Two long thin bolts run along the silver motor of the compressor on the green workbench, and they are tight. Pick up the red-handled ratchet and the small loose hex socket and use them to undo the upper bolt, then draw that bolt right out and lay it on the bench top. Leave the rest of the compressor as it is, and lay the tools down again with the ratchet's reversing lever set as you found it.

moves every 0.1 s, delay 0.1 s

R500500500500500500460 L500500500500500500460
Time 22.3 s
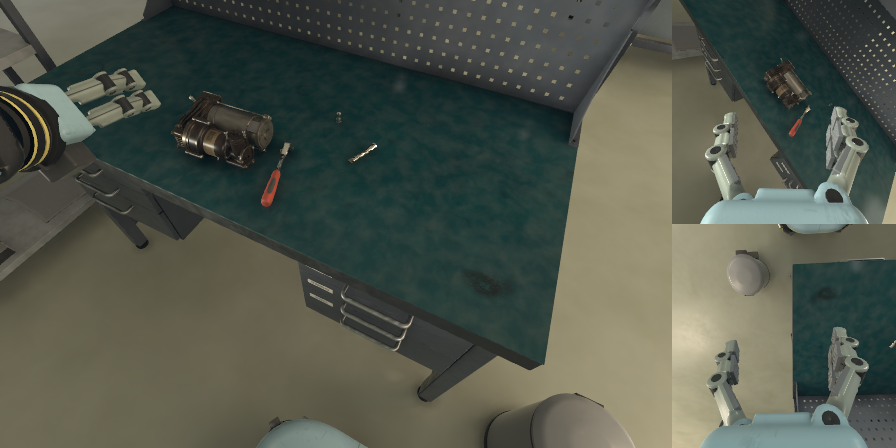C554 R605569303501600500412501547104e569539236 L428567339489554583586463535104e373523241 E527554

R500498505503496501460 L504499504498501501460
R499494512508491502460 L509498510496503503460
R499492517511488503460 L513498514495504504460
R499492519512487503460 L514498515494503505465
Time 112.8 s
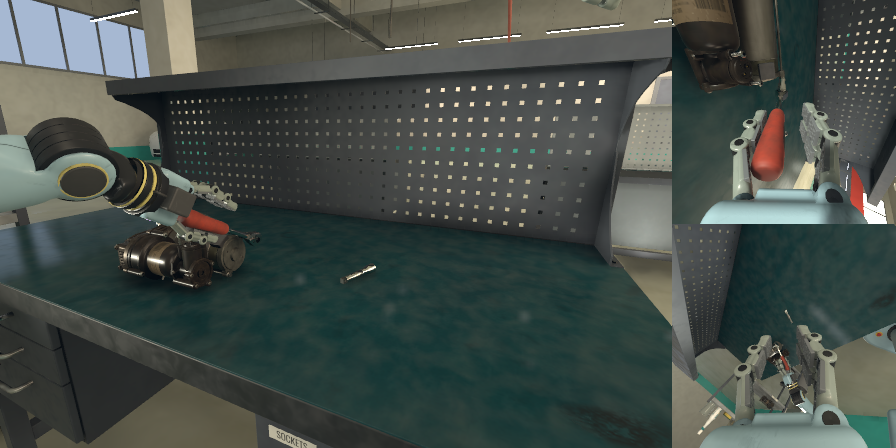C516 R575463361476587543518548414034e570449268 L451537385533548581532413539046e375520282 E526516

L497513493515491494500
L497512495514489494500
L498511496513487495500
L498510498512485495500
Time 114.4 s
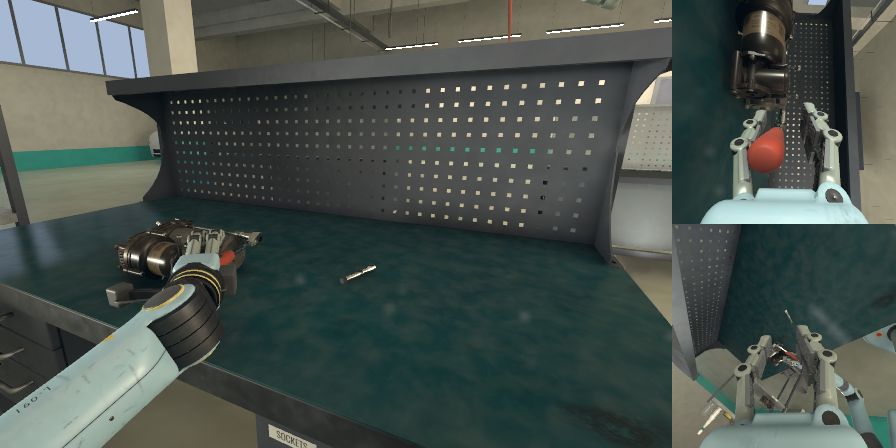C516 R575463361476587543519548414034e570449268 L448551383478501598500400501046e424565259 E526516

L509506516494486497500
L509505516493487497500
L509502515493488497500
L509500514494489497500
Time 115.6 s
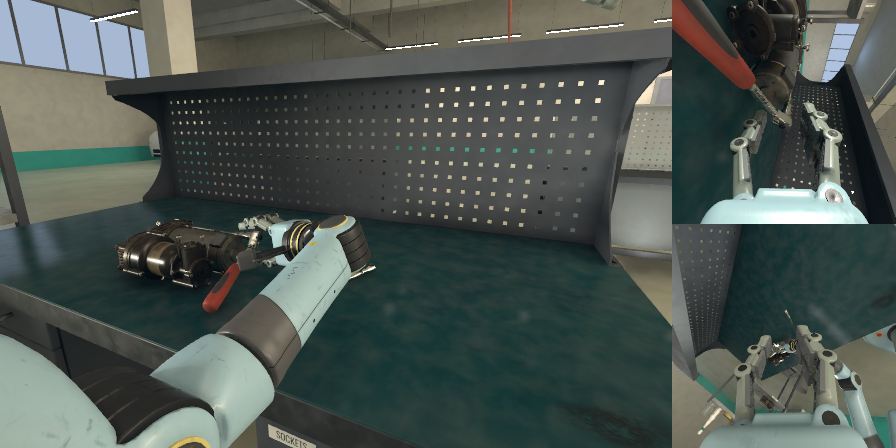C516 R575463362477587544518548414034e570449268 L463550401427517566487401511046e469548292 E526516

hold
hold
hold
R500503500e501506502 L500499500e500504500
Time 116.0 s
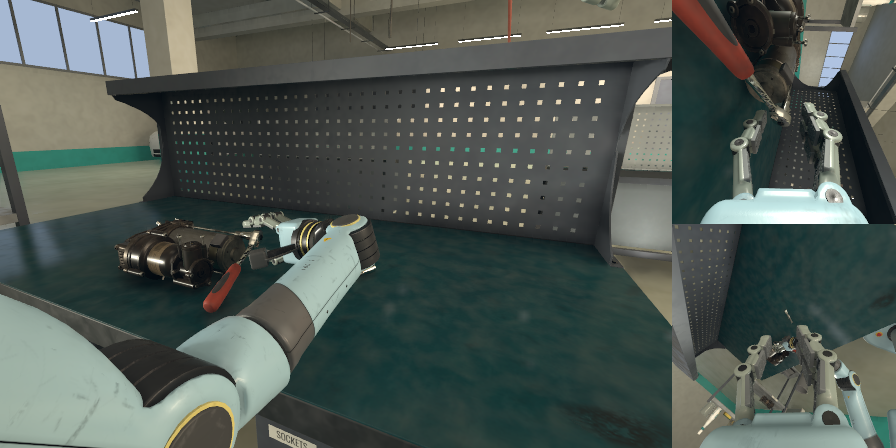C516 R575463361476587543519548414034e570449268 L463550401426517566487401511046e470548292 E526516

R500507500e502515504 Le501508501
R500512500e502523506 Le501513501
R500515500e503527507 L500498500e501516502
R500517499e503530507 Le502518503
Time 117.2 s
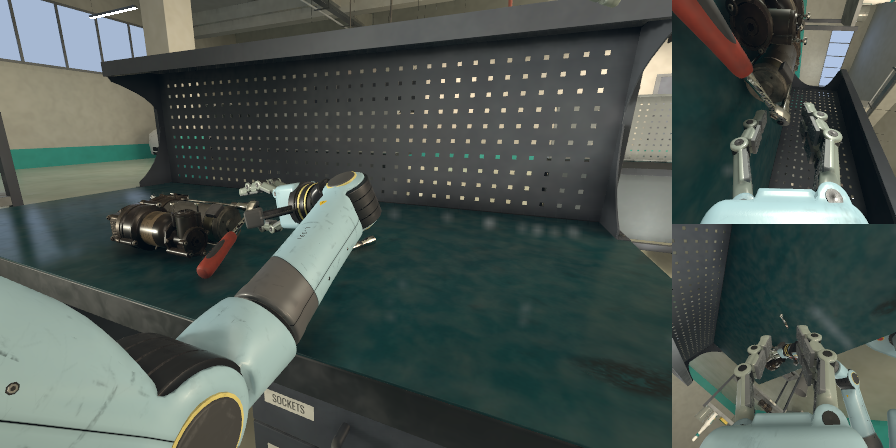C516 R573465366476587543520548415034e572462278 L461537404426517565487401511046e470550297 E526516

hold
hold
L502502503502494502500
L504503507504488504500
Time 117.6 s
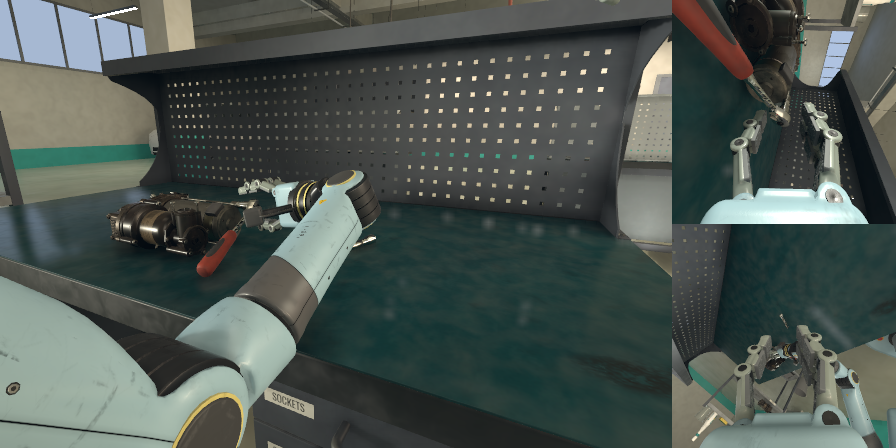C516 R578458359476587543519548414034e576455271 L466531397425516564487401510046e476543292 E526516

L504502507506486504500
L501501504508487503500
R499499499 L499500503510489501500
L497500503512491499500
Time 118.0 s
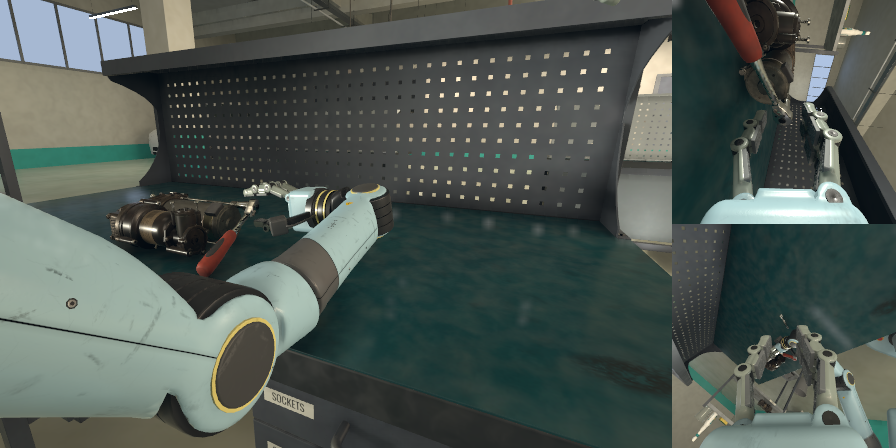C516 R578458359476587543519548414034e576455271 L467532400413506549492400498046e481532301 E526516

L496500504513492497500
L494500504513493496500
L492499504513493494500
L492499504511494493500
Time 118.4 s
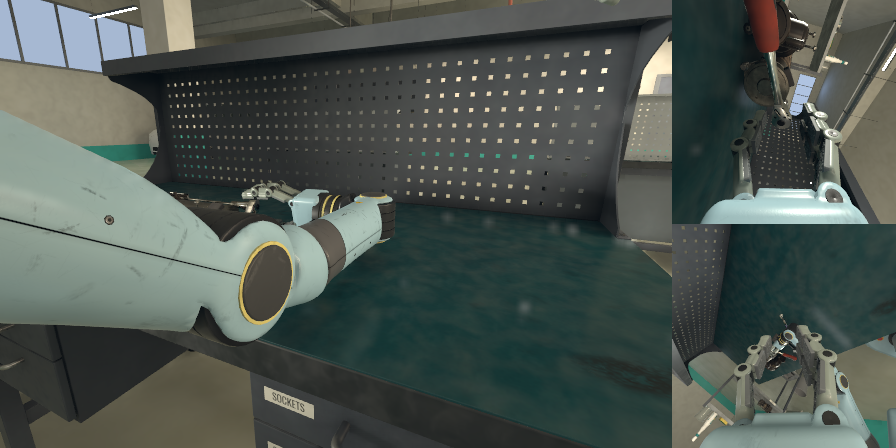C516 R578458359476587543519548414034e576455271 L465532402408501539489403477046e482521309 E526516

L495499503507497495500
hold
hold
hold
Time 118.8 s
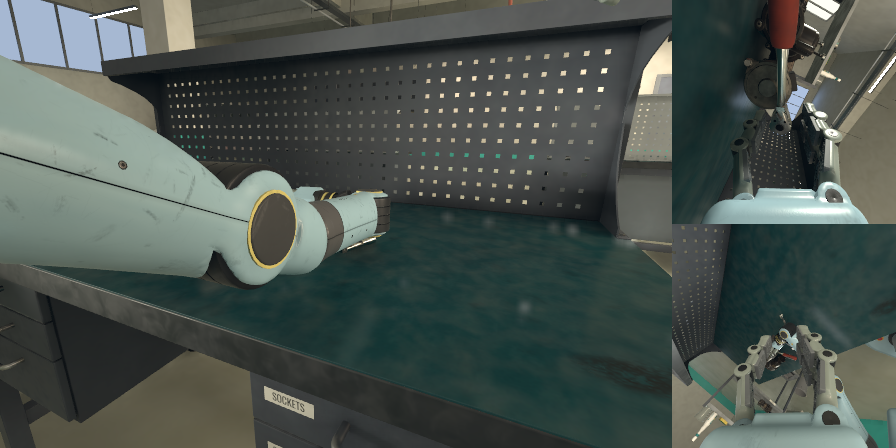C516 R578459359476587543519548414034e576455271 L463532403406503535485406468046e483516312 E526516

L500500500500500500486
hold
L500499500500500500476
hold
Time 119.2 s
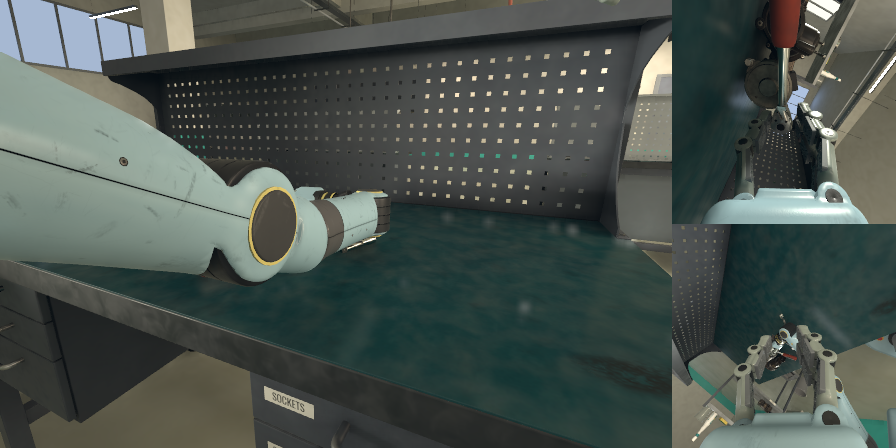C516 R578459359476587543519548414034e576455271 L463532403406503535485406469028e483516312 E526516

L500499499
hold
L500499499497501502500
L499499499492503505490
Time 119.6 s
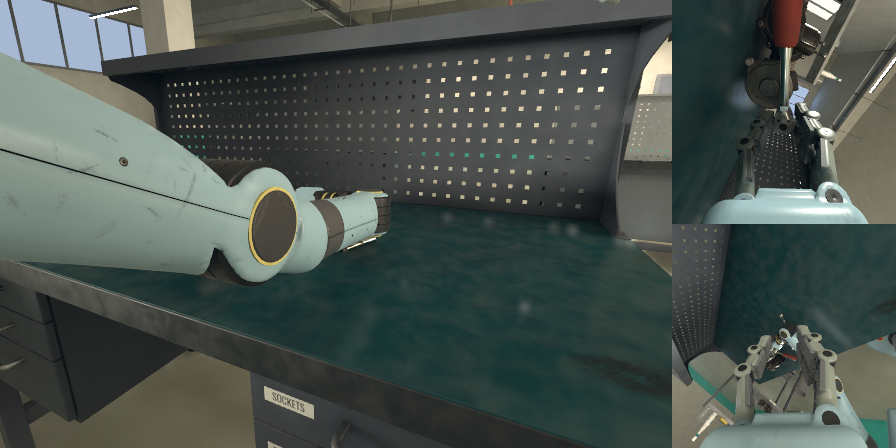C516 R578458359476587543519548414034e576455271 L463532403407503536486406470027e483517311 E526516

L499499499489504507500
L499499498487505508500
L499499498480505511500
L499499498470503515500
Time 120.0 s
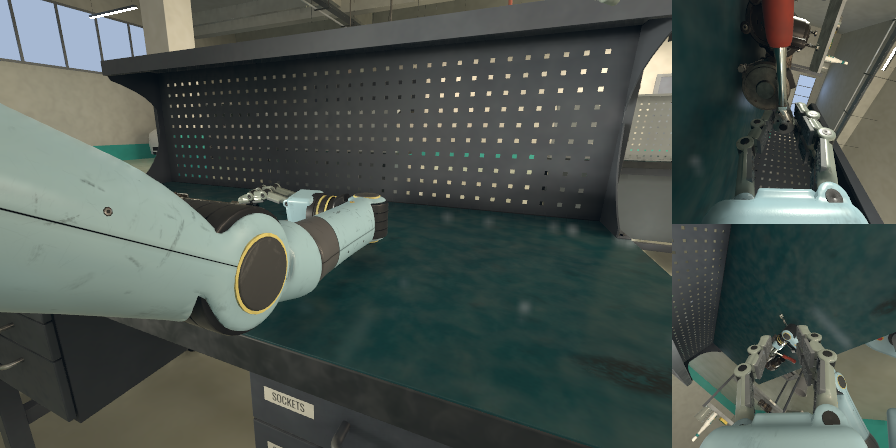C516 R578459359476587543519548414034e576455271 L463533402409501542496400492026e480526306 E526516

L499499499461500519500
L500498499456500522500
L500498499465500518500
L500498499483500509500
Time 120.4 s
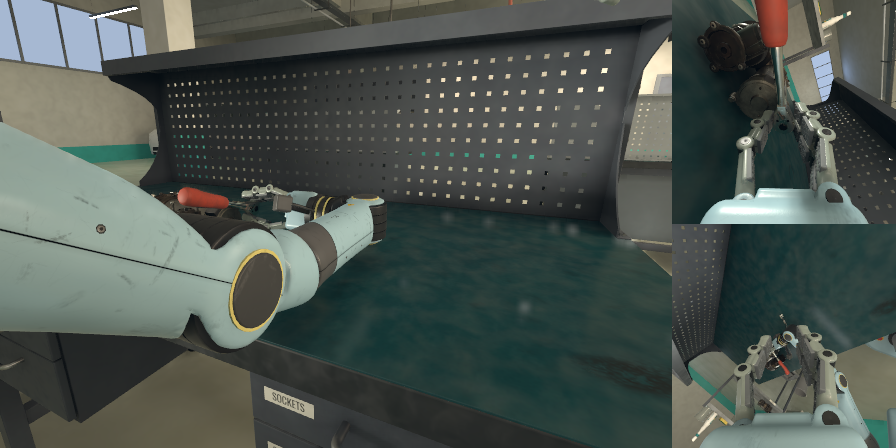C516 R578459359476587543519548414034e576455271 L463533402409501542521414547026e480526306 E526516

hold
hold
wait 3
L500497499
hold
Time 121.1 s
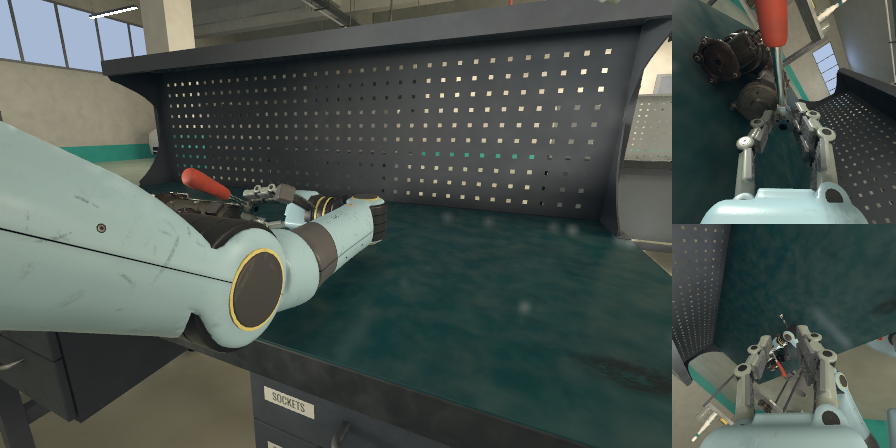C516 R578459359476587543519548414034e576455271 L463533402409501542522417550026e480526306 E526516

hold
hold
L500499499493500505500
L500500499485501509500
L500499498475501513500
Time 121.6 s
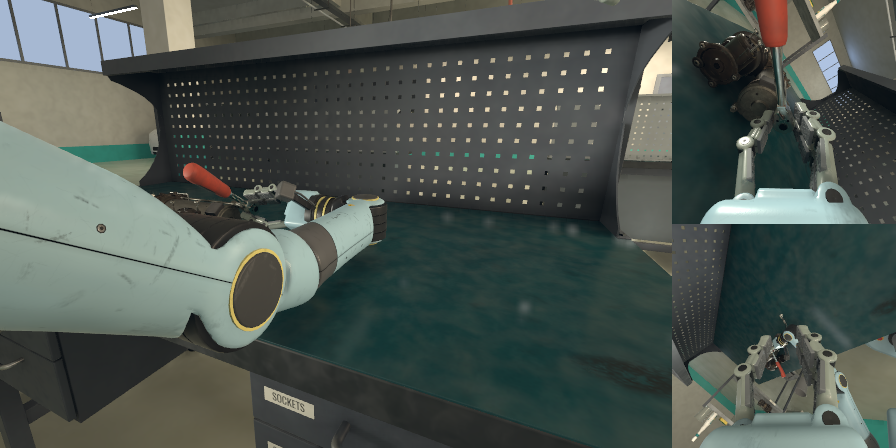C516 R578458359476587543519548414034e576455271 L463533402409500542527424559026e480526306 E526516

L500499498466500517500
L500499499459500520500
L500498499455500521500
L500498499454501522500
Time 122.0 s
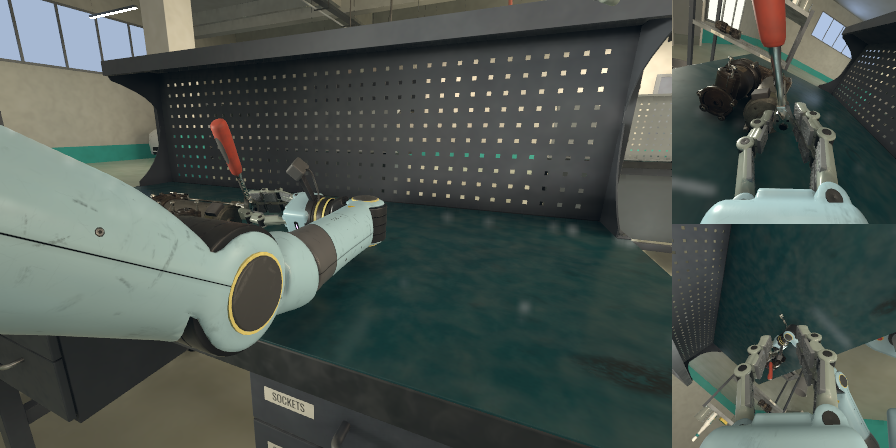C516 R578458359476587543519548414034e576455271 L463533402409501542541478589026e480527306 E526516

L500498500453501523500
L500498500452501524500
L501498501451501524500
L501499501450501524500
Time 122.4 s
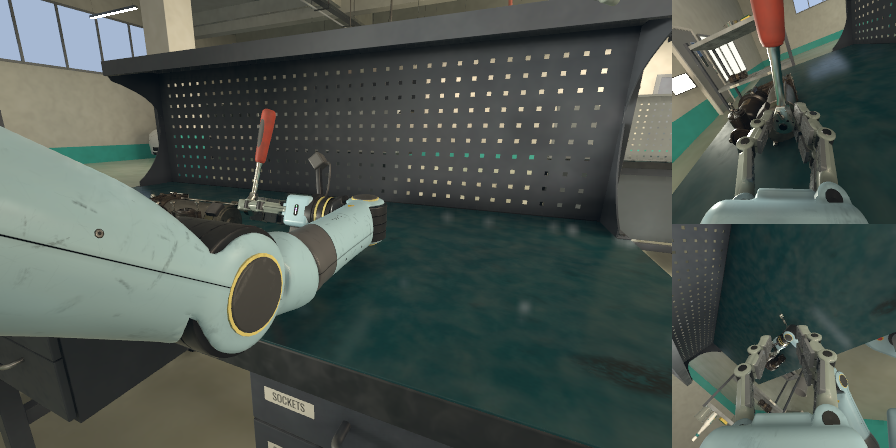C516 R578458359476587543519548414034e576455271 L463532402409500542535555576026e480527306 E526516

L501499501451501523500
L501499501457501520500
L501500501468501515500
L501501501494501502500
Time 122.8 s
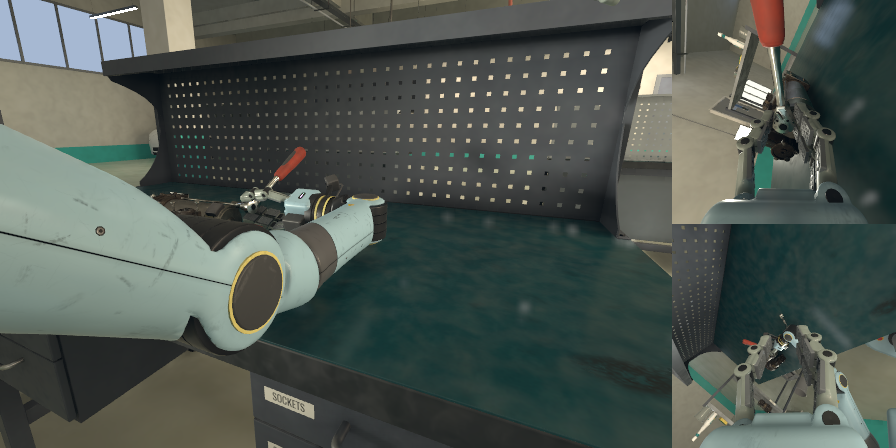C516 R578458359476587543519548414034e576455271 L463532402409499542512596527026e480526306 E526516

L500501501520501489500
L500501500538501481500
L500502500547500477500
L500502500551500475500
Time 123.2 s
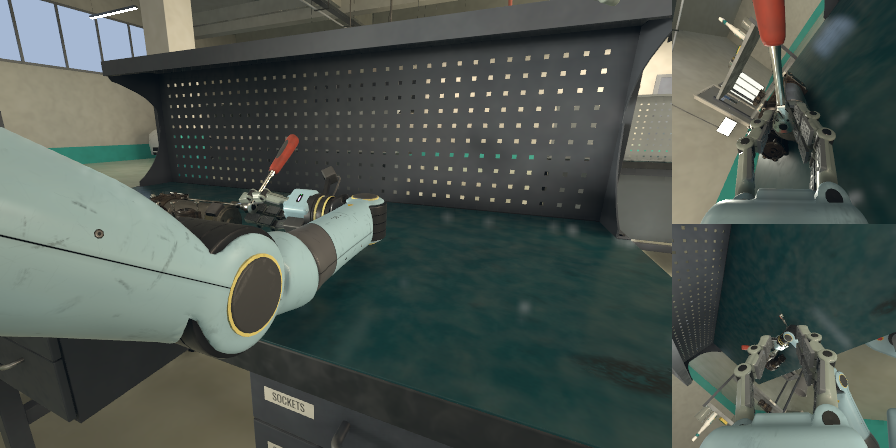C516 R578459359476587543519548414034e576455271 L463532402409500542530569566026e480527306 E526516

L501501500552501475500
L501501500551501475500
L501501500551500475500
L501501501551500475500
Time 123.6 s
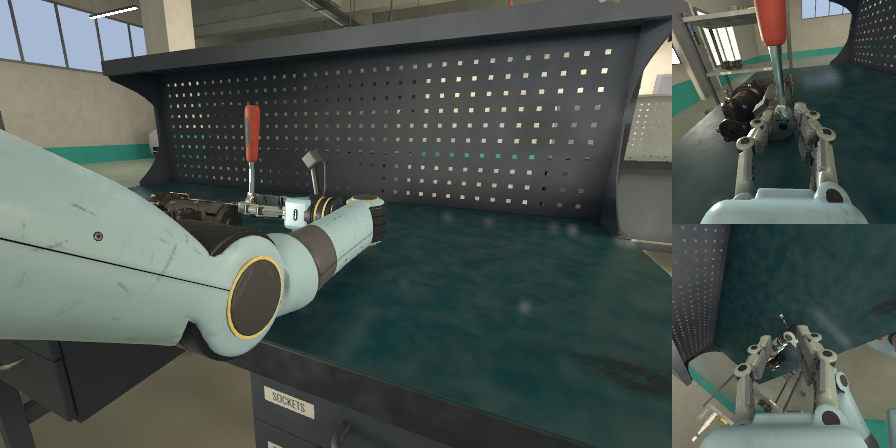C516 R578458359476587543519548414034e576455271 L463532402409500542542492591026e480527306 E526516

L500501501551500475500
L500501500551500475500
L501500500551500476500
L501500500551500476500
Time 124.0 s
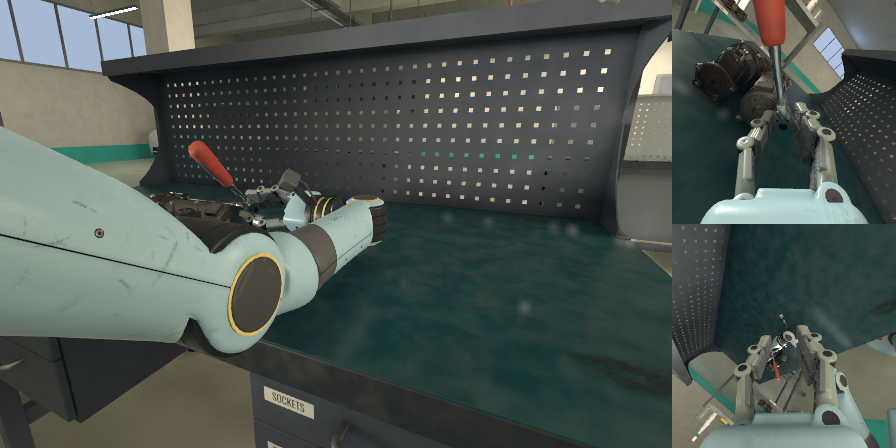C516 R578459359476587543519548414034e576455271 L463533402409500542525420555026e480527306 E526516

L501500500549500476500
L501500500543500479500
L500500500532499485500
L500500499505499497500
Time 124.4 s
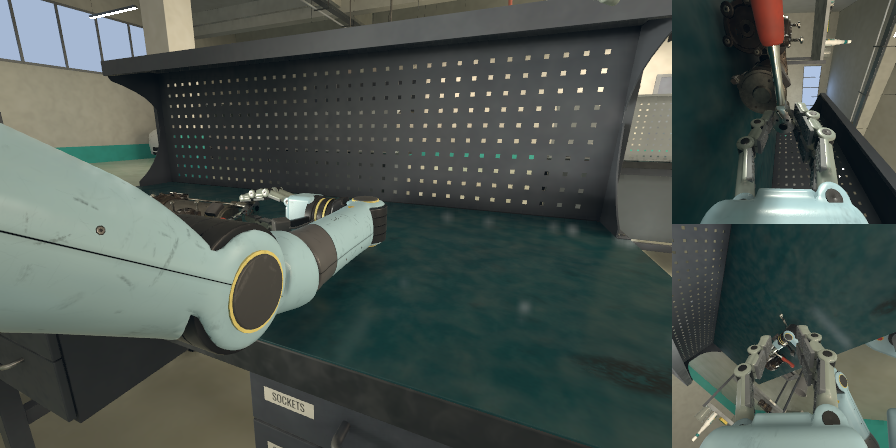C516 R578458359476587543519548414034e576455271 L463533403409499542498400495026e480526307 E526516

L500500498479500509500
L500500498461500518500
L499499498453500523500
L499499498450500524500
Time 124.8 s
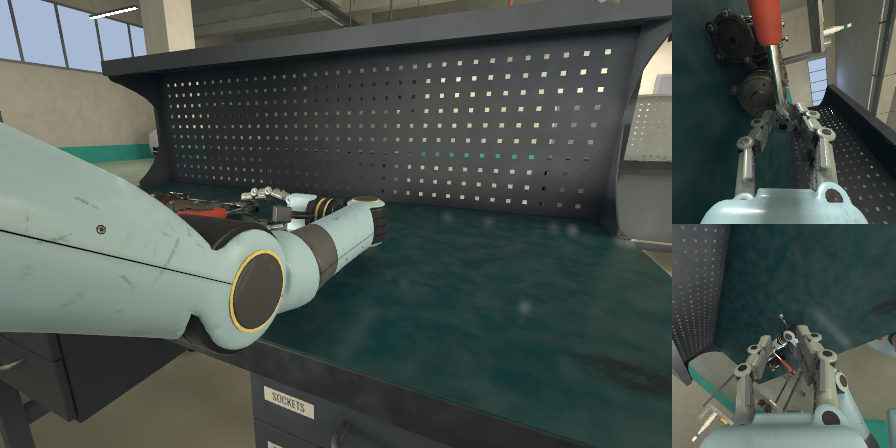C516 R578459359476587543519548414034e576455271 L463533402409500542519411542026e480526306 E526516

L499498499450500524500
L500498499450500525500
L500498500449500525500
L500498500449501524500
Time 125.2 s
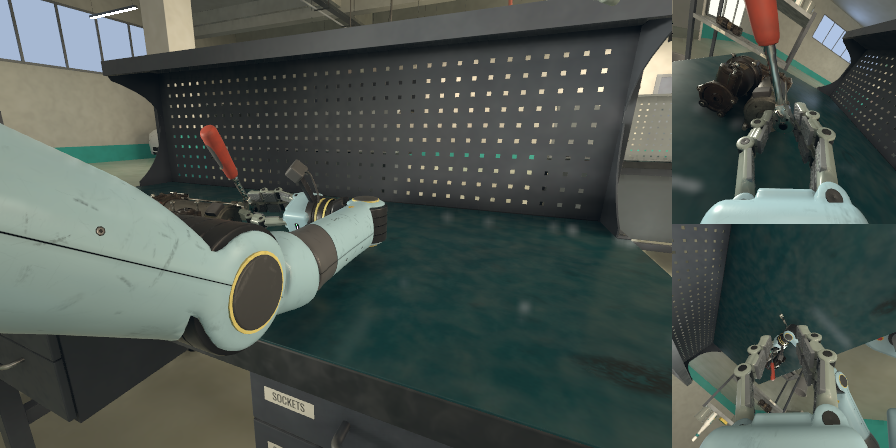C516 R578458359476587543519548414034e576455271 L463533402409500541540475588026e480526306 E526516

L500498500450501524500
L500498501450502524500
L501498501450501524500
L501498502450501523500
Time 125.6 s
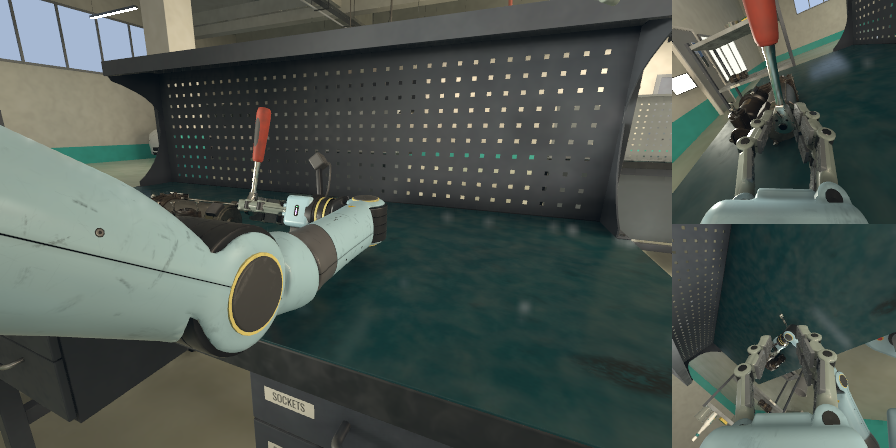C516 R578458359476587543519548414034e576455271 L463532402409500541534555576026e480526306 E526516

L501499502451501523500
L501500502456502520500
L501500502467502515500
L501501502494501502500
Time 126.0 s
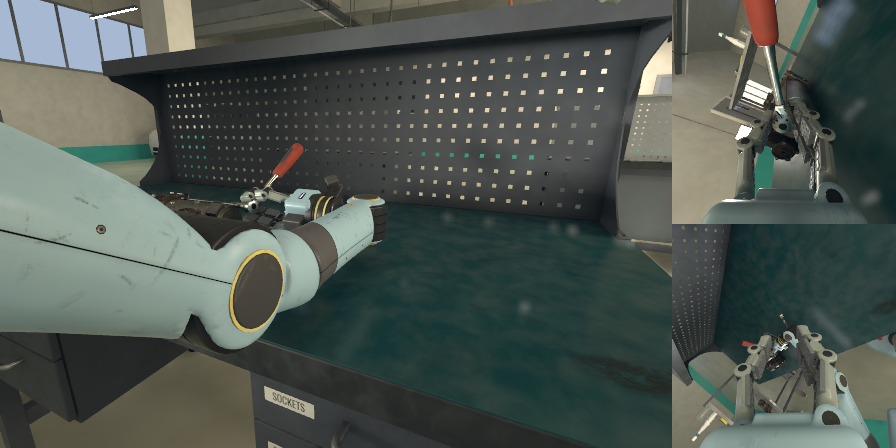C516 R578458359476587543519548414034e576455271 L463532402409499542511596526026e480526306 E526516

L501501501521501489500
L500502501539501480500
L500502500547501477500
L500502500550501475500
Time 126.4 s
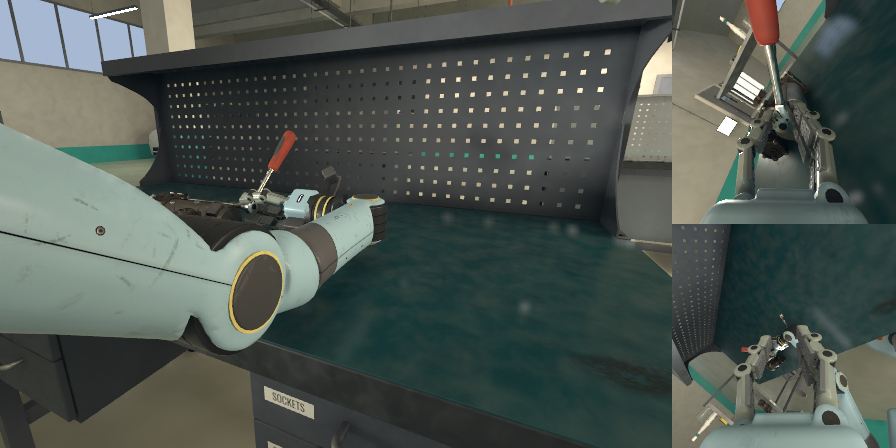C516 R578458359476587543519548414034e576455271 L463532402409500542530569566026e480527306 E526516

L501502500551501475500
L501501501552501475500
L501501501552500475500
L501501501551500475500
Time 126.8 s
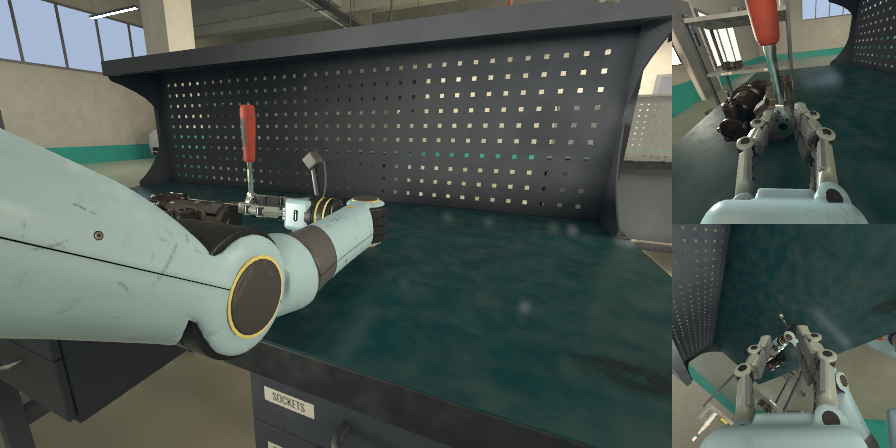C516 R578458359476587543519548414034e576455271 L463533402409500542542492591026e480527306 E526516

L501500501551501475500
L501500501551501475500
L500500501551500475500
L500500501551500476500
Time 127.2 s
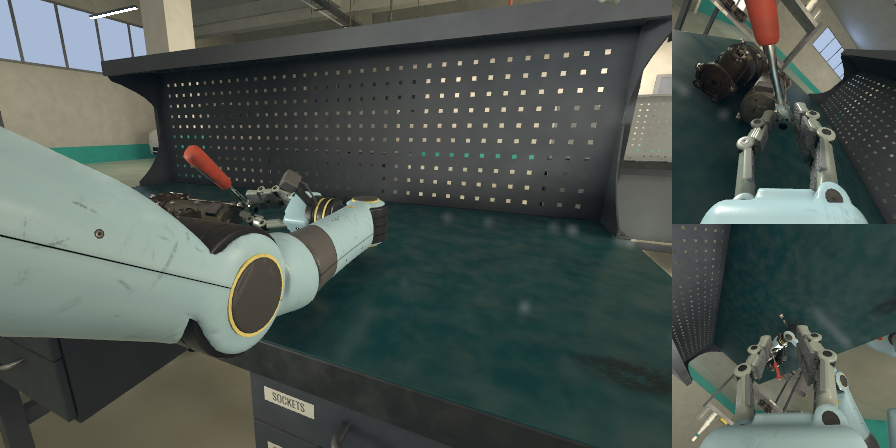C516 R578458359476587543519548414034e576455271 L463533402409500542525420555026e480527306 E526516

L500499500549500477500
L500499500543500479500
L500499500534500483500
L500499499519499490500
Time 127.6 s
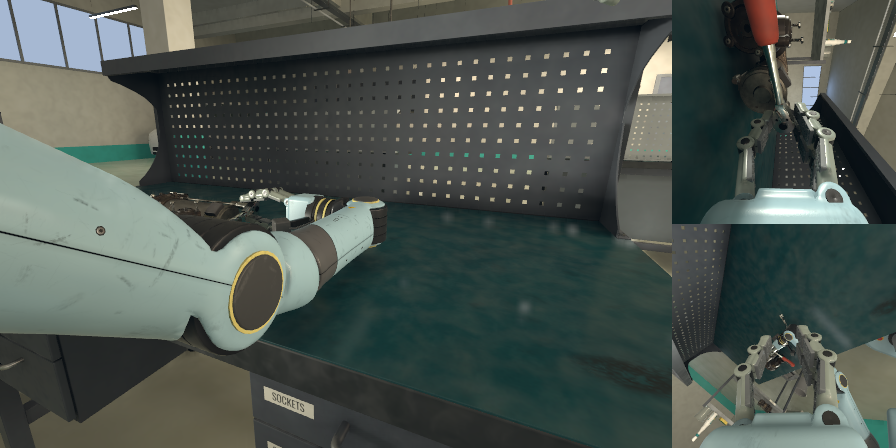C516 R578459359476587543519548414034e576455271 L463533403410500543497400494026e480526306 E526516

L500499499
hold
hold
L499499499493500504500
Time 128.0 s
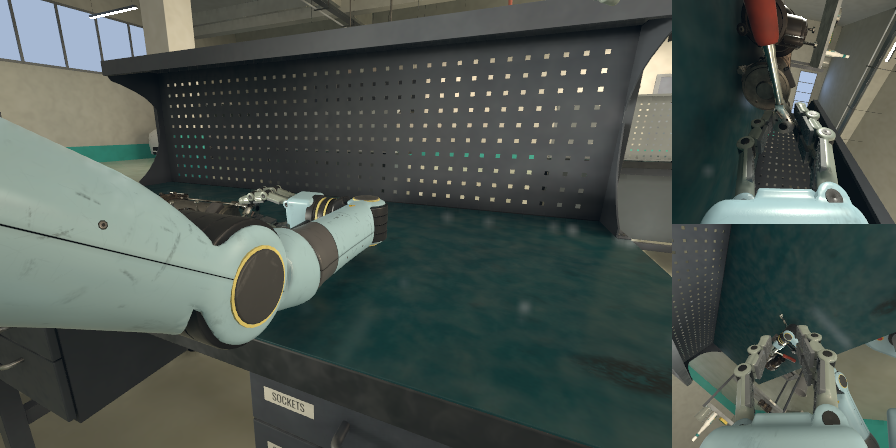C516 R578459359476587543519548414034e576455271 L463533403409500542494401488026e481526307 E526516

L499499499484500508500
L499499499469500515500
L499499498456500521500
L499499498451500524500
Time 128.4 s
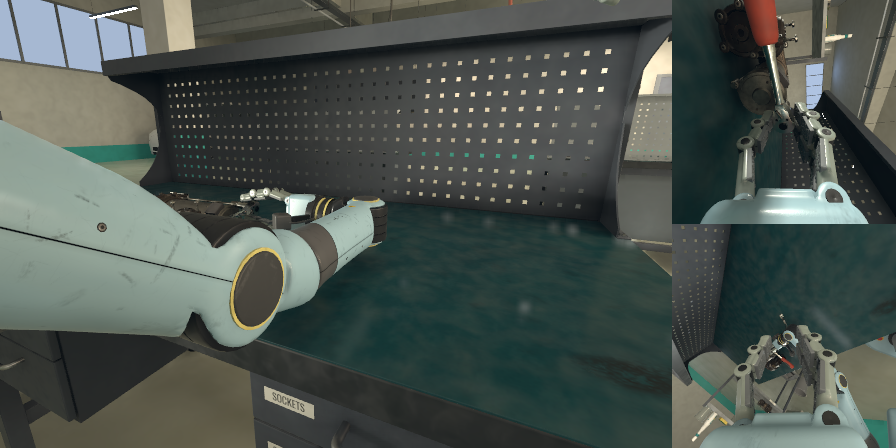C516 R578459359476587543519548414034e576455271 L463533402409501542514406531026e480526306 E526516

L499499498450500524500
L499498499450500524500
L499498499450501524500
L500498499450501525500
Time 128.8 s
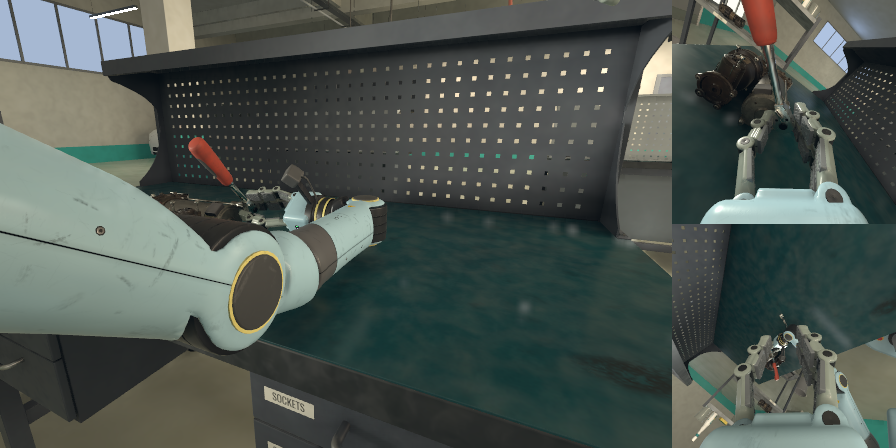C516 R578459359476587543519548414034e576455271 L463533402409501542538461584026e480527306 E526516

L500498500450501525500
L500498500450501524500
L500498501450501524500
L500499501450501524500
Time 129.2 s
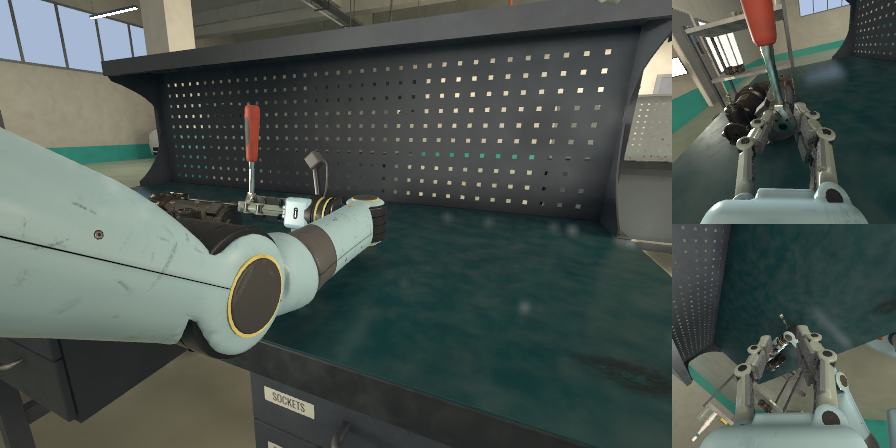C516 R578458359476587543519548414034e576455271 L463532402409500542538542582026e480527306 E526516

L501499501449501524500
L501499502449501523500
L501500502457501520500
L500501501492501503500
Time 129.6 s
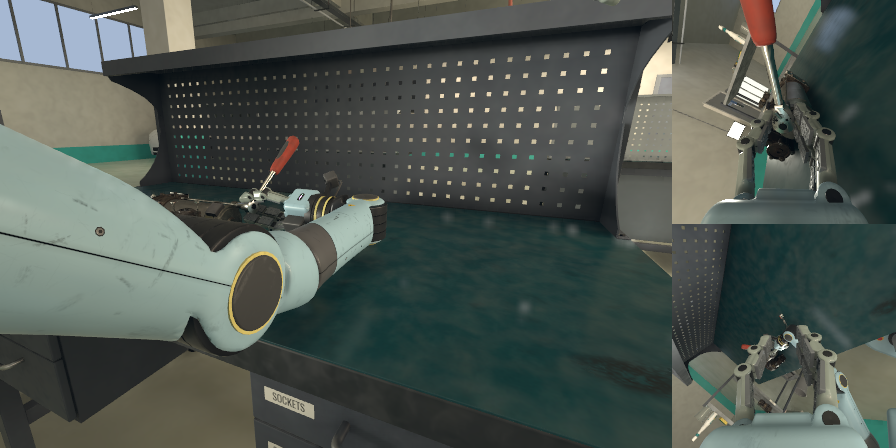C516 R578458359476587543519548414034e576455271 L463532402409499541513594530026e480526306 E526516

L500501501528501485500
L500502500547501476500
L500502500551501475500
L501502500551500475500
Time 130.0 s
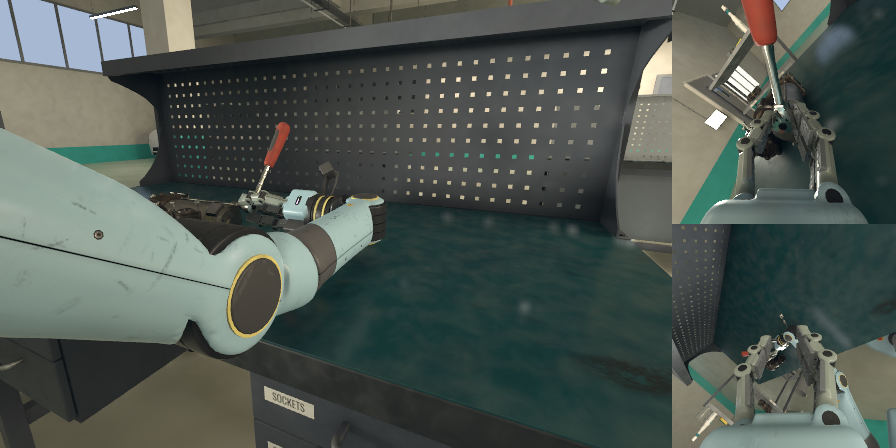C516 R578459359476587543519548414034e576455271 L463532402409500542534558574026e480527306 E526516

L501501501551500475500
L501501501551500476500
L501501501551501476500
L501500501551501475500
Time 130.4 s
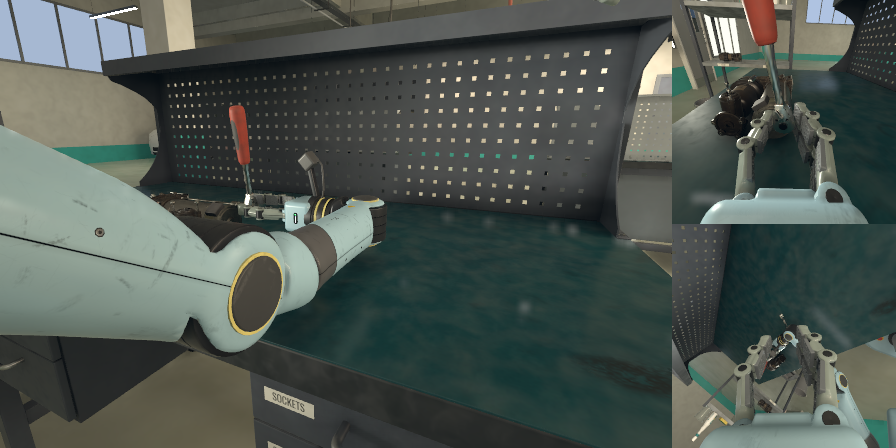C516 R578458359476587543519548414034e576455271 L463533402409500542541479589026e480527306 E526516

L501500501551500475500
L501500501551500476500
L501499501550500476500
L500499500549500476500
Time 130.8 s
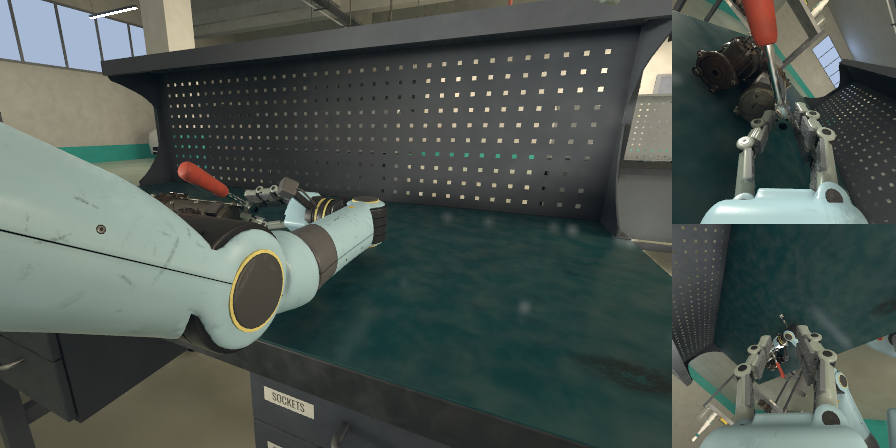C516 R578459359476587543519548414034e576455271 L463533402409500542521413545026e480526306 E526516

L500499500542500479500
L500499499508500496500
L499499499471500514500
L499499498453500523500
